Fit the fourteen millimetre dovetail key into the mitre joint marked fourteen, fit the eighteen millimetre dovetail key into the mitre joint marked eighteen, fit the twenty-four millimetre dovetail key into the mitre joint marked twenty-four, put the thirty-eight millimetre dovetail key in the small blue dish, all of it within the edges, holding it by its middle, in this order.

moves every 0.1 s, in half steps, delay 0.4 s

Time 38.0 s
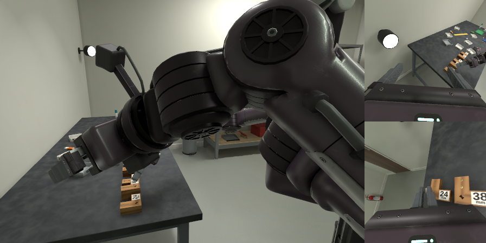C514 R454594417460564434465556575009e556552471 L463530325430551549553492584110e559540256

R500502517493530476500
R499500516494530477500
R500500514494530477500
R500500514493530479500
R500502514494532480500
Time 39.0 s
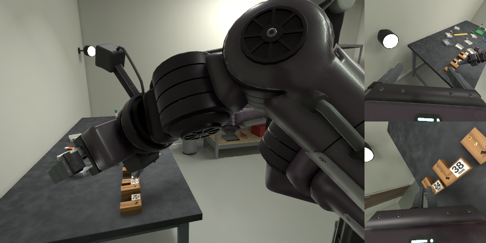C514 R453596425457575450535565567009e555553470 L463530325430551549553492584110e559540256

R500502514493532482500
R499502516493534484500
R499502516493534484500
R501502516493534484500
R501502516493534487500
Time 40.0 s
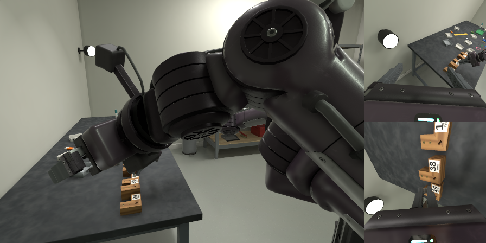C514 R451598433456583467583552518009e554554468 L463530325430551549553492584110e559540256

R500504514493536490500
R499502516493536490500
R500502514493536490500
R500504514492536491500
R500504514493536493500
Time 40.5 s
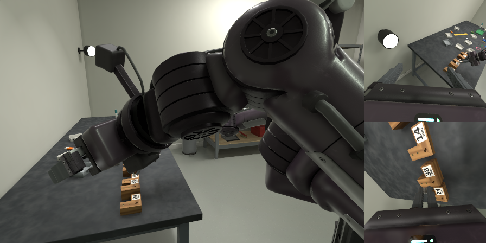C514 R450600437455586476590542485009e553554466 L463530325430551549553492584110e559540256

R500504517493536493500
R501504516493536493500
R500504514492536494500
R500504514493536496500
R500504514493538496500
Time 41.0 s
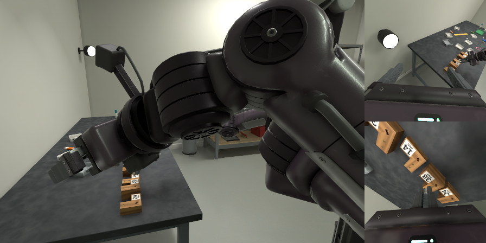C514 R449601441456588485581532452009e551555464 L463530325430551549553492584110e559540256

R500504514493538496500
R500506514494536497500
R500506514493536499500
R500504514493538499500
R500506514493538499500
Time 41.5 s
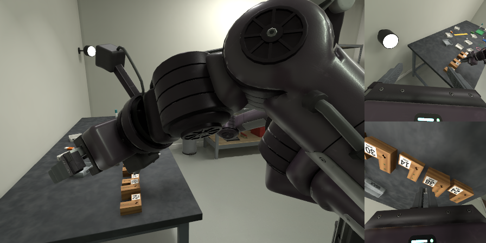C514 R448602445456590494560524424009e551556462 L463530325430551549553492584110e559540256

R501508513493536499500
R501506513493536501500
R500506514494538503500
R500508514493538501500
R501508513493538501500
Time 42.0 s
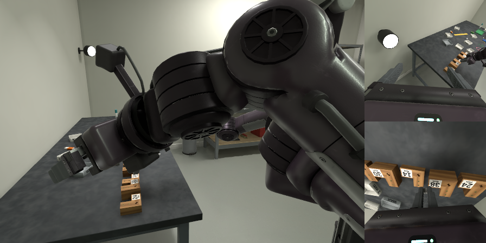C514 R447605449458591503530518406009e550558460 L463530325430551549553492584110e559540256

R500508511494538503500
R501510510494536506500
R501510510494536506500
R501510510494538506500
R501512507494538506500
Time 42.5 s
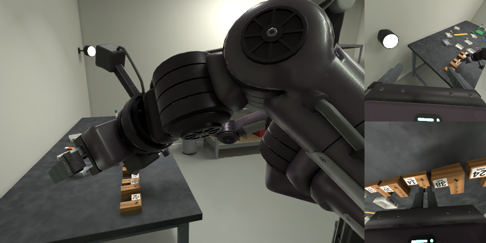C514 R446607452459590513494512401009e550560457 L463530325430551549553492584110e559540256

R503512503493536507500
R503508503494534508500
R503506503496528507500
R503504500499520504500
R503500500500512503500
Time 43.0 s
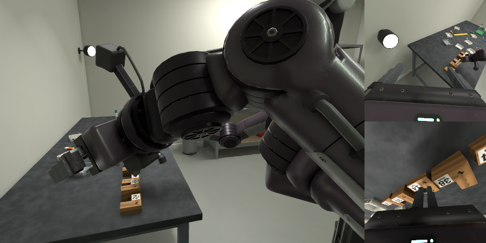C514 R446611454461589522460504409009e552564454 L463530325430551549553492584110e559540256

hold
hold
R503504503
R503510503497498500500
R501510501
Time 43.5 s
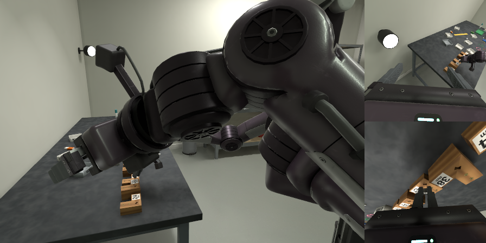C514 R446612455461588527445501417009e552566453 L463530325430551549553492584110e559540256

R503510500
R503508500
R504506501
R504502501
R503502500
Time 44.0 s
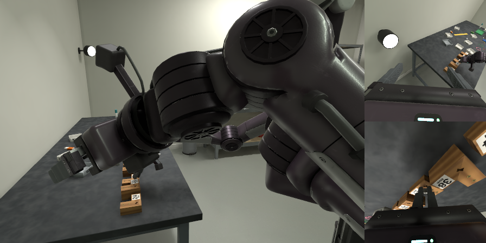C514 R446615455461589525446500416009e553566453 L463530325430551549553492584110e559540256

R503506500
R503508500
hold
hold
hold
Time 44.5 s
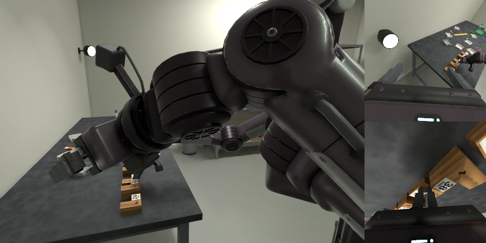C514 R446616455461589525446500416009e553567453 L463529325430551549553492584110e559540256

R503500503
R501498501500500500510
R501498501500500500507
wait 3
R503492500
R501486501
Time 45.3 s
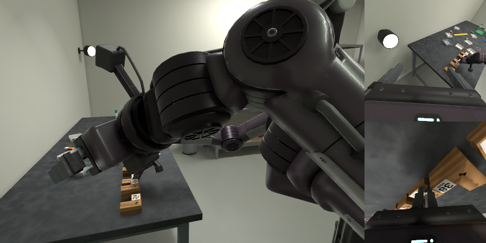C514 R446617455461589525446500416013e553567453 L463530325430551549553492584110e559540256

R496482504499498501500
R493482507
R491488508
R493494507
R499498504
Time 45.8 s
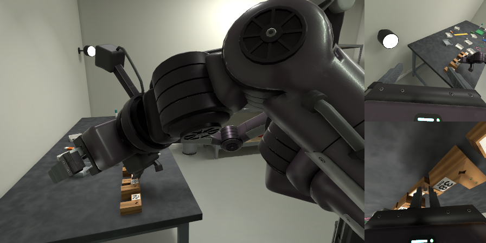C514 R445615455461589525446500416016e552566453 L463530325430551549553492584110e559540256

hold
R503498500500500500484
hold
hold
hold
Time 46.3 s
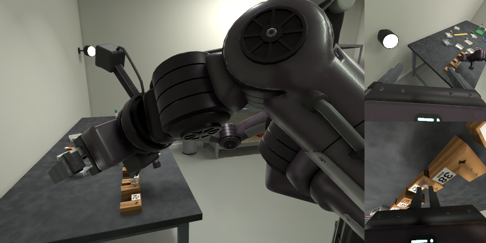C514 R443613457461589525446500416016e551564453 L463530325430551549553492584110e559540256

hold
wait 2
R504502501
R504506501
R503510500
R503512500
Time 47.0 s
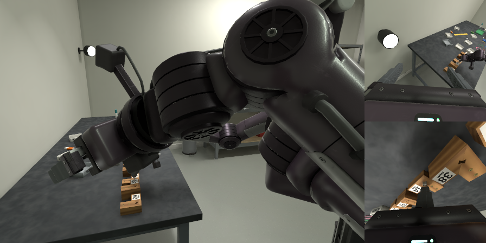C514 R443613457461589525446500416000e551564453 L463530325430551549553492584110e559540256

R503516500
R504522501
R504522501
R504526501
R504530501
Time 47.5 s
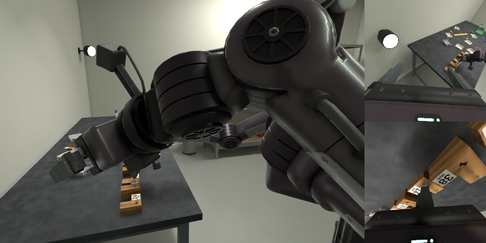C514 R443615456460588525446500416000e551564453 L463529325429551549553492584110e559540256

R503532503
R504530501
hold
hold
R504502504496506501500 L494506503499504499500
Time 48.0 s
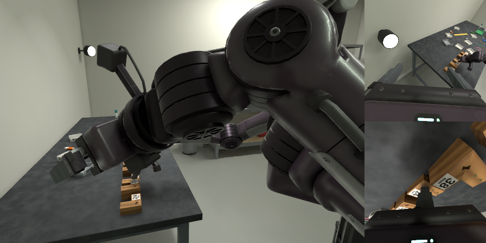C514 R443617457460588525446499416000e551564453 L464529325429551550553492584110e558540256

R506474506493514507500 L493514501499508499490
R508448509489522511500 L493522499497512500500
R517434514486528517500 L497524494497516500481
R528430526486532517500 L496534493497516500500
R537430540484532515500e520518506 L490542496497516500471
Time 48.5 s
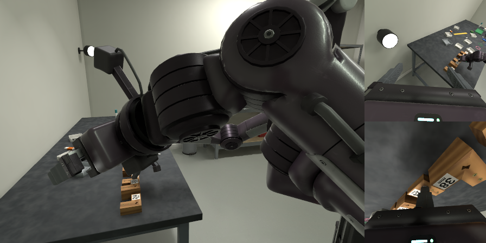C514 R443615457459588525442496418000e552566454 L462532325432552551555492583110e559540256

R541436553483530514500 L484548496497516500500
R545446560483530514500 L482548496497518500488
R549452561484530515500 L483546494497518500500e486496497
R552456564484530515500 L486544494499516499490
R555460567482530515500 L486546494499516499500
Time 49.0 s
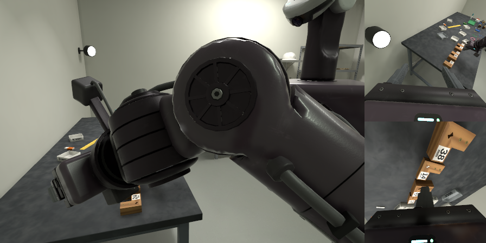C514 R450597465453585525424476440000e559572455 L458542324440553560568493573081e561540256

R555466567482530515500 L484546496497518500490
R555470570483530514500 L483546494497518500500
R555474570482530515500 L483546494499516501491
R555476570482530515500 L484546496499516501500e472492497
R558478570482528515500 L486546494500516500490e463496497
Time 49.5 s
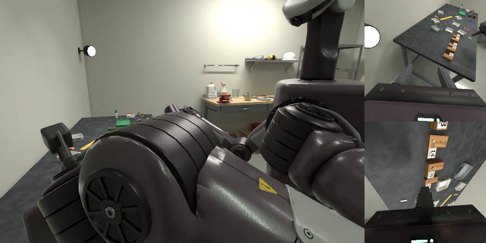C514 R464585483448581525416456468000e565580450 L453555322452555568579494561052e557538255

R559478571482528515500 L483546494500516500500
R556480571482528515500 L484546496499518501491
R558482572482528515500 L486546494499518501500
R556486571480528517500 L486544494500516500500
R551488562480528517500 L487538496501516501500
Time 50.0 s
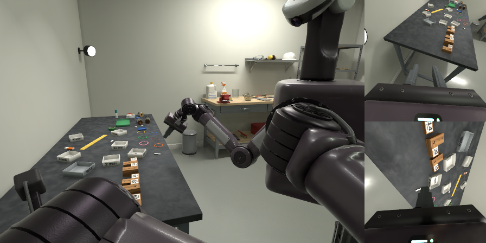C514 R479579502443578526420441501000e565583444 L448569321463555575588495547033e549535254

R542490551482526515500 L489530497501516501500
R532494538484520513500 L492522497500514500500
R524494527489516508500 L496516499500510500500
R514496514493508504500 L500508500
hold
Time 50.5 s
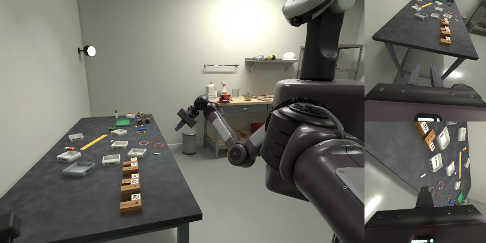C514 R492576520438574527434432532000e561581442 L443580319476555580595495532024e537530255

hold
hold
hold
hold
L504496501
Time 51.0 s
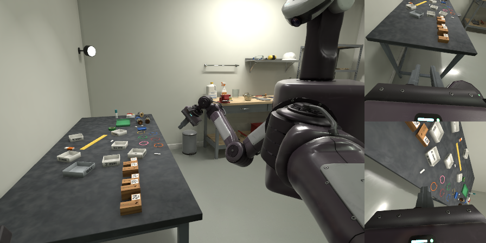C514 R495575523437573527439432541000e560580442 L442583319479555581596495528024e534529255

hold
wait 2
B500499497
B502495487
L504496501 B504488474
B505482460
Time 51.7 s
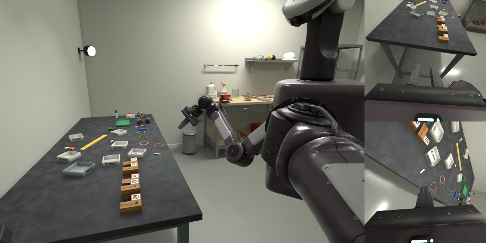C514 R495575523437573527439432541000e560580442 L442582319479555581596495528024e534529255

B507477449
B508473440
B508469433
B508467428
B509467427
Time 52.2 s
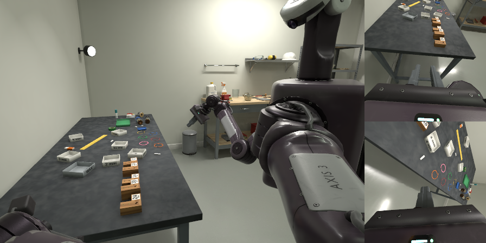C514 R516575541441573534444432548000e571580453 L440582344489555583599495516024e524529270

B508468429
B508470432
B507472438
B507476447
B505481458
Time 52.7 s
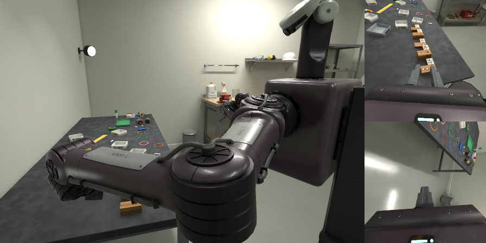C514 R572575572452573549459432561000e601580472 L446582403511555583599495490024e507529309

B504488471
B502494485
B502498496
B503500500
B506500500
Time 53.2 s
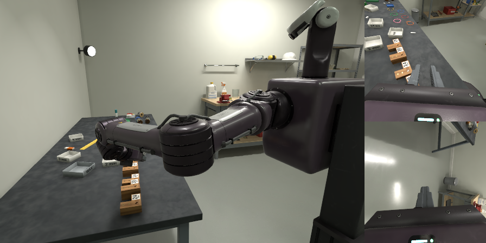C514 R614576585461573557471432567000e624580480 L459582441526555579596495472024e501529337

B510499499
B513498498
B516498498
B519498498
B523498498
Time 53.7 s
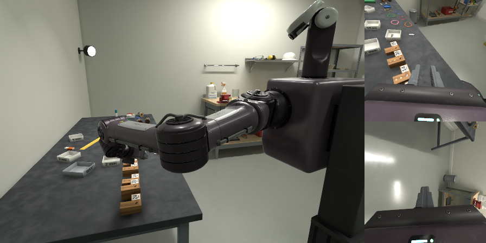C514 R614575586462573557471432567000e624580483 L458582444527555579596495471024e500529341

B526497497
B528497497
B531497496
B534496496
B537496496
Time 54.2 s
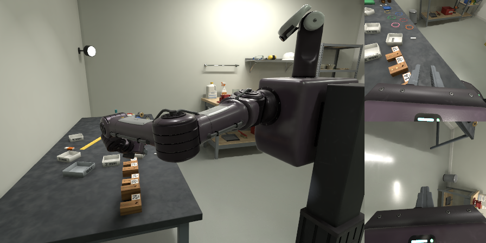C514 R612575597462573558472432568000e621580494 L455582457528555579595495470024e496529353

B539496496
B542495495
B544495495
B546495495
B548495495
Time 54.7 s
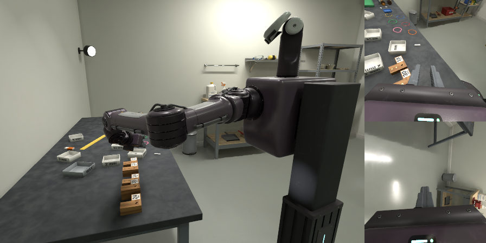C514 R609575616463573558473432568000e616580512 L450582478529555579595495468024e489529373

B549495494
B551494494
B553494494
B555494494
B556494493
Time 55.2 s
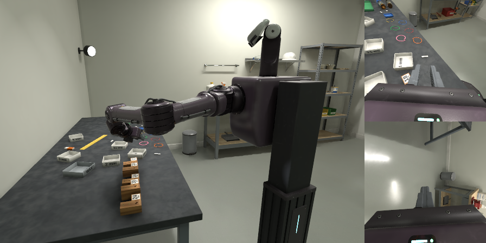C514 R605575640465573559474432569000e610580536 L443582505531555578594495467024e480529400

B556494494
B557494494
B558493493
B559493493
B559494494
